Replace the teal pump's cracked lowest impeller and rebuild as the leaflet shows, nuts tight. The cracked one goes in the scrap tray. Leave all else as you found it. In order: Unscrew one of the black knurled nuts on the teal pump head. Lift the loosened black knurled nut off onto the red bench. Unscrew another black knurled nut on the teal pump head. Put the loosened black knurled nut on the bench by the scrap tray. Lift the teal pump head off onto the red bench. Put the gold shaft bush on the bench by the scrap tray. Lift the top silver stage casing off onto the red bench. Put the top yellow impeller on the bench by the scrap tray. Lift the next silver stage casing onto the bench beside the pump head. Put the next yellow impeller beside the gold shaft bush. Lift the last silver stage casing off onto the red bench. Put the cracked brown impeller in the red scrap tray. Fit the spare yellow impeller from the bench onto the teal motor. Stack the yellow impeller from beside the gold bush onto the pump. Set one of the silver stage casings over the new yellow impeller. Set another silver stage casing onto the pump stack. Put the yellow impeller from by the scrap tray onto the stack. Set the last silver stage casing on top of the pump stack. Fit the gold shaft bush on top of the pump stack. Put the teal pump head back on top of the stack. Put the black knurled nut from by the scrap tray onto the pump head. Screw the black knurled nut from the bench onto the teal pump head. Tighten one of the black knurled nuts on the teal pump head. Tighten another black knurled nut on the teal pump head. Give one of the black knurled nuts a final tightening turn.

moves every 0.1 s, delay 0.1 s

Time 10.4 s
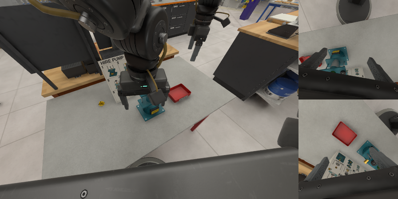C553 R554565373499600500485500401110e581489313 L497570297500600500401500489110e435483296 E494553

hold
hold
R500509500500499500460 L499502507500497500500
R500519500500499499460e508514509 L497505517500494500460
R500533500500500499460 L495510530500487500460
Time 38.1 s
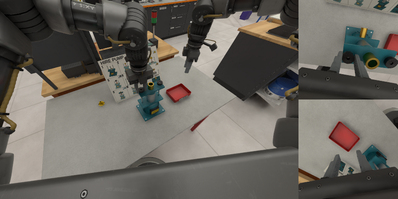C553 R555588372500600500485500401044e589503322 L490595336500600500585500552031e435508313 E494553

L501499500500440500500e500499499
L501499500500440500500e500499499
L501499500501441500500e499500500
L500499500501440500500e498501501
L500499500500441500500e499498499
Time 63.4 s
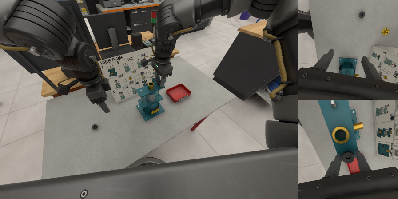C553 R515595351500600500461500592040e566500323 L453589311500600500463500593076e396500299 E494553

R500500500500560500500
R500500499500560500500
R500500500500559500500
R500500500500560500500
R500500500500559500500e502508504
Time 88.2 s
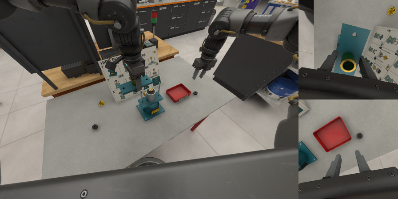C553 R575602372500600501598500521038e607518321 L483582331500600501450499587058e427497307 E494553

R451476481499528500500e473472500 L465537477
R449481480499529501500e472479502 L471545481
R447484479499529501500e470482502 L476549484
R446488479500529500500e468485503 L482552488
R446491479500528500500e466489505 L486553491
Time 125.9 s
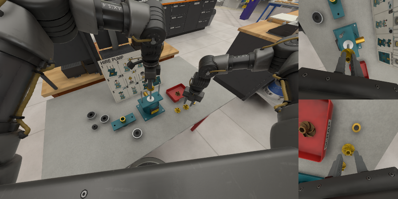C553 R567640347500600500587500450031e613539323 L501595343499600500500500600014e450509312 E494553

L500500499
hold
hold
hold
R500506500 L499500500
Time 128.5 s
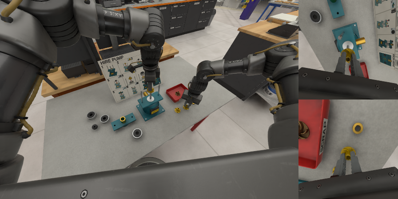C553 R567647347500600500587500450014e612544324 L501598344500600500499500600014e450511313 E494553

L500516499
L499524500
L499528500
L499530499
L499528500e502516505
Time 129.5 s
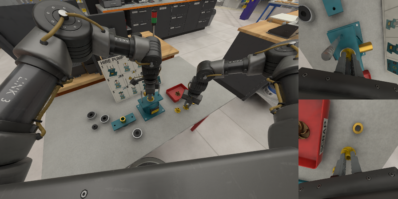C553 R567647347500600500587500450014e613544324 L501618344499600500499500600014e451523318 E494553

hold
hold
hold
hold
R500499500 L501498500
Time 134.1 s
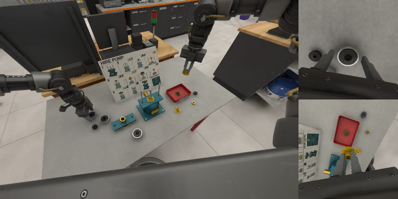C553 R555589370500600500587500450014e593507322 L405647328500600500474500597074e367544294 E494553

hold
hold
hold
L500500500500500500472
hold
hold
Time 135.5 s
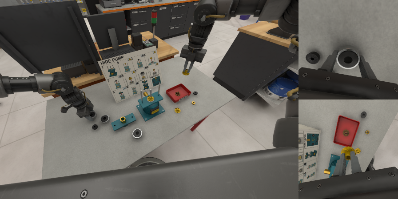C553 R555589370500600500587500450014e593507322 L405648328500600500474500597056e367545294 E494553

L503456500e500470495
L507447501500498500500
L512444501500497500500
L517444503500497500500
L523446504499497500500
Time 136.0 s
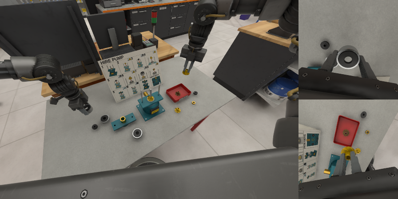C553 R555589370500600500587500450014e593507322 L407626328500600501471499596056e367530291 E494553

L530450505499497500500e523460507
L536454505499497500500e530457509
L542458506500497500500e533462511
L545464506500496500500e535473514
L549469508500496500500e538478516
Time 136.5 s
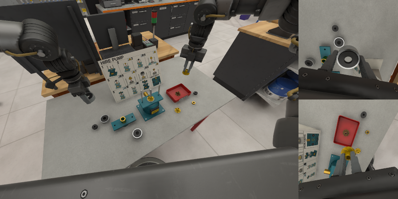C553 R555589370500600500587500450014e593507322 L422601331500600500466500594056e378512294 E494553

L551475508500496500500e543477515
L554479509500496499500e548476514
L555483509500497500500e548481514
L557487509500497499500e548490516
L557490508500496499500e548495515
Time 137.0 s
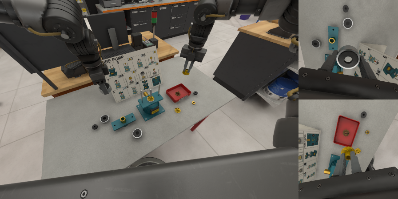C553 R555589370500600500587500450014e593507322 L449589335499600500460500592056e400500301 E494553

L557493509500496499500e550498514
L557495509500497500500e552500512
L558498509500497500500e553503511
L557500508501497500500e553505508
L556505508501497500500e553509507
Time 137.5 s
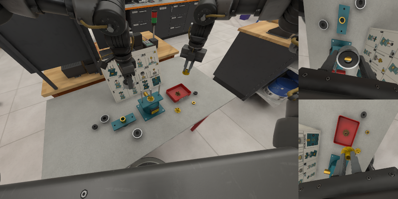C553 R555589370500600500587500450014e593507322 L478586340499600499454500589056e427500308 E494553

L553511508e552513505
L542521507500498499500e542518506
L529529505500498499500
L514532503
L504532501
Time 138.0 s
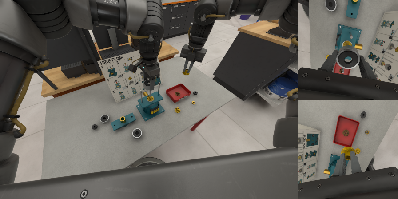C553 R555589370500600500587500450014e592507322 L501593343499600499450500587056e449507311 E494553

L499531500501500500500
L499530499
L500529499
L500528499
L500522500
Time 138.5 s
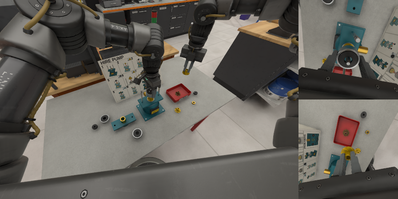C553 R555589370500600500587500450014e593507322 L502609343500600500450500587056e451518316 E494553

L499516500
L500508500
hold
L500499500
hold
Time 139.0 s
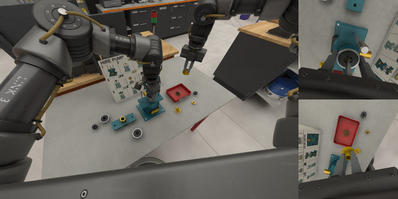C553 R555589370500600500587500450014e593507322 L502616344500600500450500587056e451523317 E494553

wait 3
L500501499
L500504499
L500507500
L500509500
L500508500
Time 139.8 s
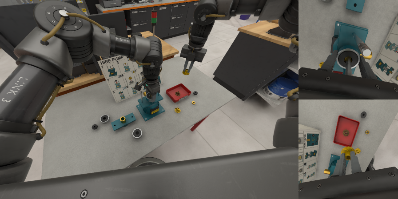C553 R555589370500600500587500450014e593507322 L502618343500600500450500587056e451524318 E494553

hold
L500501500
hold
hold
L500500500
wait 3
L500500500500500500518
hold
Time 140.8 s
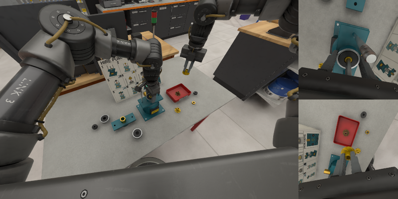C553 R555589370500600500587500450014e593507322 L502620344500600500450500587056e452525318 E494553

hold
hold
hold
hold
L500497500
L500490499
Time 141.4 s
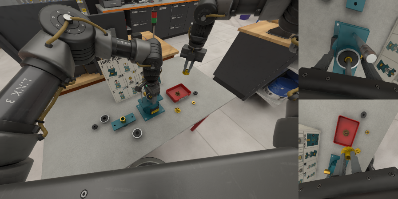C553 R555589370500600500587500450014e593507322 L502620344500600500450500587074e452525318 E494553

L500480499
L499466499
R498497499 L499456500
R495491497e495490496 L499451500
R487486493e491484494 L495454498
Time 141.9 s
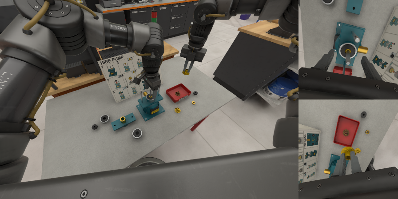C553 R554588370500600500587500450014e593507322 L502605344500600500450500587074e450517316 E494553

R474485487e487484495 L484461494500501500500
R462488481e483489499 L470471490
R453493477e479493502 L456483487500502500500
R448497475e476495503 L447492486e447486494
R447500475e471494502 L444499485499502500500
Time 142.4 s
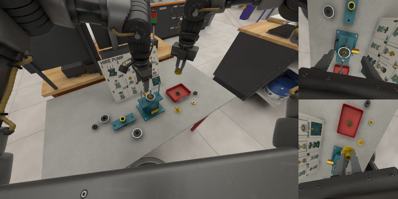C553 R538583362500600500587500450014e585501321 L489590339500600501452499588074e438505312 E494553

R449502475e467491500 L445503484499502500500
R449504474e466493500 L445506483499503500500
R451506474 L446509483
R453511476 L447514484500502501500
R461516481 L449519485500503501500
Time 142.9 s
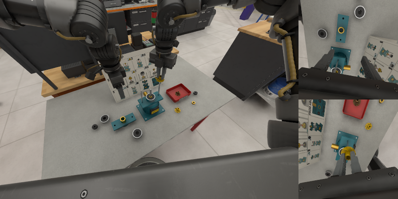C553 R513585349500600500587500450014e569498322 L461592331500600500455500589074e411503307 E494553

R473522487 L451525486
R484522492 L455530487499502500500e460518489
R493519496 L459536488499503500500
R498512499 L465541489500503500500
R501506500 L471546491500502500500
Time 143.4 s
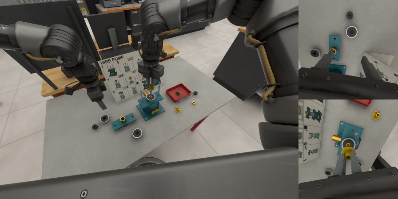C553 R502595344500600500587500450014e559504325 L438607325500600500460500592074e389512302 E494553

L477549493500502501500
L483549495500502501500
L489546497e495531506
L494540498501501500500e497526505
L498531499
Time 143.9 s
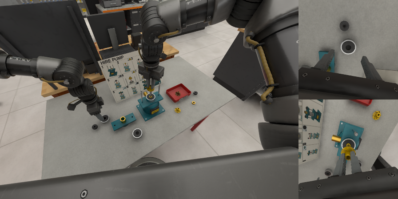C553 R503595344500600500587500450014e559505326 L429631322499600499462500593074e381530303 E494553

L499521499
L500513500500501500500
hold
hold
hold
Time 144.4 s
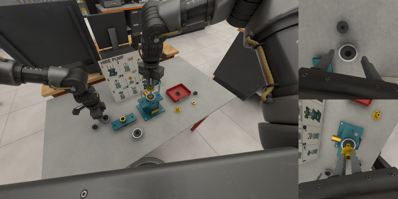C553 R503595344500600500587500450014e559505326 L428639321499600500464500593074e381537304 E494553

hold
R500500500500501500500 L500508500
R500501500 L501517500
R500504500500501500500 L501522500
R500506500 L500519500
R500506500 L500513500
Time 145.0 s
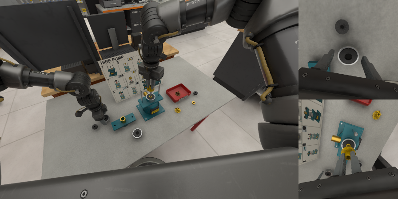C553 R503596344500600500586500449014e559506326 L429646322499600500464500593074e381541305 E494553

R500505499 L500507499
R500504500
hold
hold
L500499500500500500472
hold
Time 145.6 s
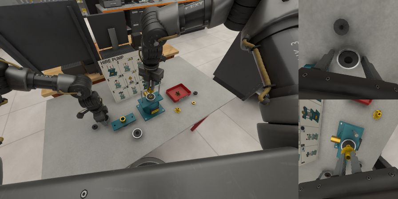C553 R503598344500600500586500449014e559507327 L428649321499600500464500593074e382544306 E494553

hold
hold
hold
hold
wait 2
R500508500
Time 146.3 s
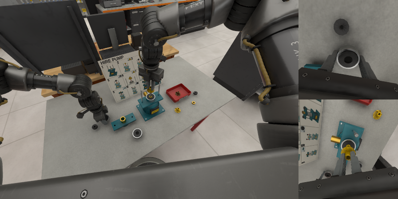C553 R503598344500600500586500449014e559507327 L428648321499600500464500593056e382544306 E494553

R500516500
R500524500
R500526500e497514506
R500524500
R500518500
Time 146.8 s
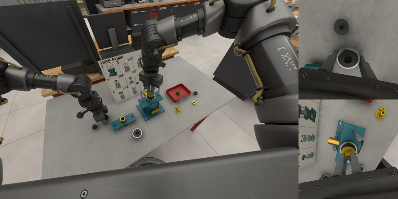C553 R503608344500600500586500449014e558512329 L428648321499600500464500593056e382544306 E494553

R500511500
R500506500500500500517
hold
hold
hold
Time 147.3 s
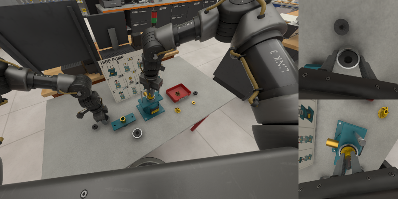C553 R503612344500600500586500449022e557516331 L428648322499600500464500593056e382544306 E494553

hold
hold
R500498500 L500499500
R500491500 L500492500
R500481500 L500481500
R500467499 L501466500500499500500e497472495
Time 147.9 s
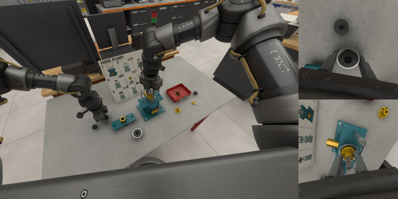C553 R503611344500600500586500449031e557515330 L428647321499600500464500593056e382543305 E494553

R502457498 L503454500e500464494
R509453498 L506445501500499500500e501458492
R519459498 L510443502500498500500e504459492
R535473498 L516442504e511458494
R548488497 L522444506499498500500
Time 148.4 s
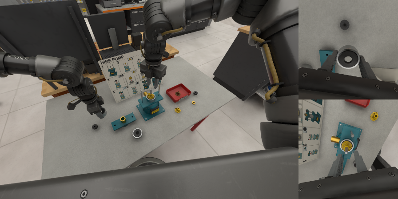C553 R506591344500600500586500449031e563502325 L431625322500600500462500592056e381526302 E494553

R557503496 L528447509499498500500
R558512496e552504494 L534452510500497500500
R553523496 L540459512500497500500
R547531496500499500500 L544464513500497500500
R540540496 L548471514e546479510
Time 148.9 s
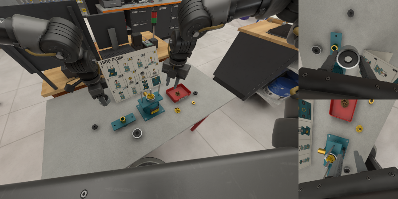C553 R532593342500600500586500449031e587502322 L445599326500600500458500591056e393509302 E494553

R535547497 L552476516500498500500
R527552498 L556482517500497500500
R520555499e511535510 L556487517500497500500
R513555499 L557492517
R508551499 L556496516501498499500
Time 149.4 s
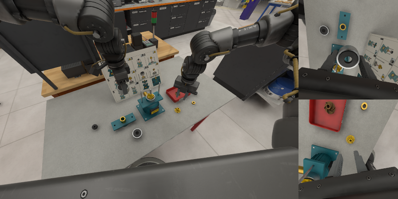C553 R548617340500600500586500450031e600518325 L471588334499600499454500589056e418501308 E494553

R505544499 L556501516501498499500e558505506
R502535500 L553507516501498500500e557509504
R501526500e501526505 L544517513500498500500e548515504
R500517499e504522502 L531526509
R500508500 L515531505
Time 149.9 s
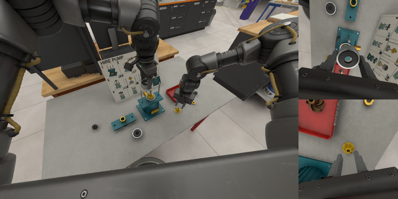C553 R550638340500600500586500450031e600534329 L498590342499600499451500587056e446505311 E494553

L504532502
L499531500
L499529499
L499523499
L500517500
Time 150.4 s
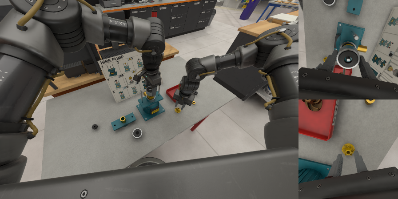C553 R551640340500600500586500450031e601537329 L502605343500600500450500587056e451516315 E494553

L500508500
hold
hold
hold
hold
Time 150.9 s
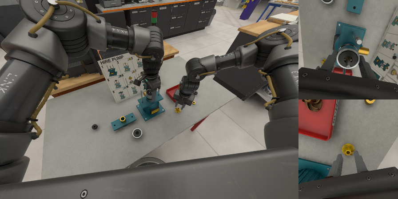C553 R551640340500600500586500450031e601537329 L502610343500600500450500587056e451519316 E494553

R500507500500499500500 L500500500
R499514500 L500501500
R500517499 L500505500
R500514500 L500507500
R500509500 L500509500
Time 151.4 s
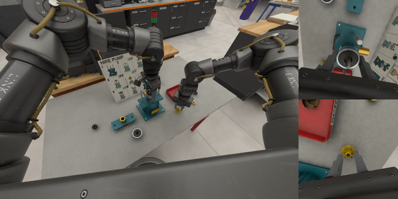C553 R551645340500600500587500450031e600540330 L502611343500600500450500587056e451519316 E494553

R500505500 L500508500
hold
R500500499
hold
R500500500500500500476
hold
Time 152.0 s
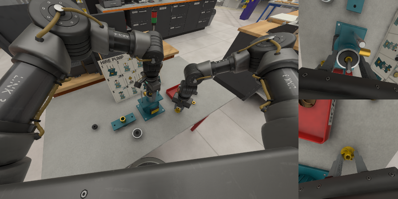C553 R551647340500600500587500450031e600542330 L502613344500600500450500587056e451521317 E494553

hold
hold
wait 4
L499501500500500500518
hold
hold
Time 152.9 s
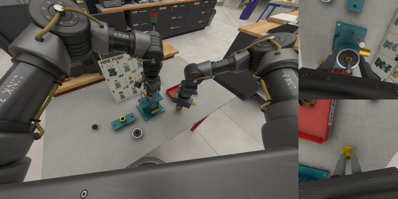C553 R551647340500600500587500450014e600542330 L502613344500600500450500587056e451521317 E494553

hold
L500500500
hold
R500496500 L500496500
R499488500 L500489500
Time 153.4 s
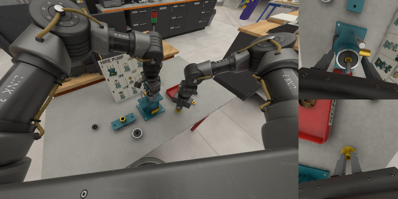C553 R551647340500600500587500450014e600542330 L502614344500600500450500587074e451522317 E494553

R499476500 L500476500
R499463500 L500464499e499474491
R498453499 L499455497e498467488
R496446499 L497450494
R493445500 L494456485500501500500
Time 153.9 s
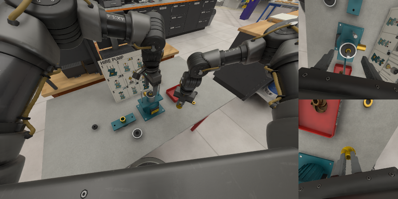C553 R550631340499600500587501450014e602533328 L502598343500600500450500587074e450513314 E494553

R490444501e495460490 L489468474500502500500
R485445501e490460490 L483483462500503500500
R481447501e486463491 L479495454
R475449502e480466493 L477507450499503500500
R469453503 L478516450499503500500
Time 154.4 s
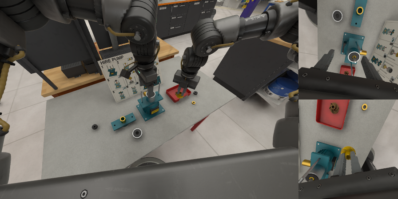C553 R543603340500600500587501450014e599513323 L495587327500600501453499588074e439502310 E494553

R462460503 L480525454499503500500
R455467504 L483533459499503500500
R450476504e451475497 L485541465499503500500e496522511
R446484505e446479497 L487547470499503500500
R448494504e449491501 L490549477499503500500
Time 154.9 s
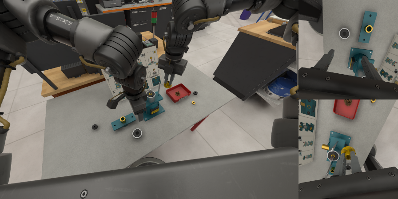C553 R522586342500600500587500450014e581500321 L486603306500600500458500591074e430508313 E494553

R451505504e454505506 L493552482500503500500
R462516503 L495553488500503500500
R477524502 L497550492
R490524501 L498544495500502500500
R497519500 L499536497
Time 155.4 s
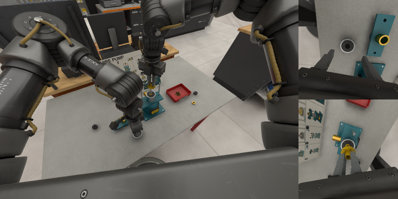C553 R503591344500600500587500450014e560501324 L483628298500600500462500593074e434528320 E494553

R500511500 L500528498
L500519499
L500511500
L500505500500501500500
L500501500
